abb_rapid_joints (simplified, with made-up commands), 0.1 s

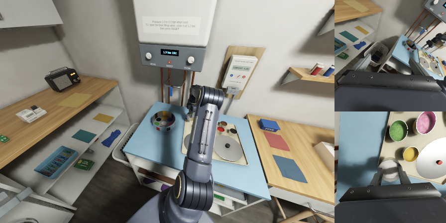R joints 44 35 -6 64 -10 66 74, 398 -630 877, 0 0 -100, -86 50 0, 43. L joints 16 -9 -13 121 54 61 91, 395 230 1088, 58 -70 -41, -61 -71 35, 110. Torso joints 465. Base. Head -41 41. Camera 35 -57 1487, 56 -49 -66, -66 -75 0
T_ROB_R: MoveAbsJ [44.4,35.4,-6.4,63.9,-10.1,66.0,74.0], v10, fine, tool0;
T_ROB_R: g_MoveTo 43.1;
T_ROB_L: MoveAbsJ [15.8,-9.3,-12.6,120.9,54.4,60.5,91.3], v10, fine, tool0;
T_ROB_L: g_MoveTo 110.0;
Set_torso [465.4];
Set_base [0.0,0.0,0.0];
Set_head [-41.3,41.3];

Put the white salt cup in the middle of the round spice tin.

T_ROB_R: MoveAbsJ [41.8,33.6,-5.9,63.3,-11.1,69.1,73.0], v300, fine, tool0;
T_ROB_R: g_MoveTo 47.9;
Set_base [-0.1,0.0,0.0];
Set_head [-41.2,41.3];
